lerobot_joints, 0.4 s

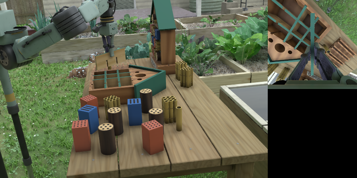R joints 41 111 -75 113 115 -94 36, 622 144 171, 0 0 -100, -63 78 0, 8. Torso joints 618. Base. Camera 638 -1190 505, 6 93 -37, 99 -9 -7
{"j1.pos": 41.3, "j2.pos": 110.8, "j3.pos": -75.4, "j4.pos": 112.7, "j5.pos": 114.9, "j6.pos": -94.4, "j7.pos": 36.1, "grip.pos": 7, "t1.pos": 618.1, "forward.pos": 0.0, "left.pos": 0.0, "turn_left.pos": 0.0}

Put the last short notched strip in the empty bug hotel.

{"j1.pos": 53.7, "j2.pos": 111.4, "j3.pos": -74.1, "j4.pos": 116.5, "j5.pos": 116.3, "j6.pos": -94.0, "j7.pos": 45.3, "grip.pos": 0, "t1.pos": 617.2, "forward.pos": 0.0, "left.pos": 0.0, "turn_left.pos": 0.0}
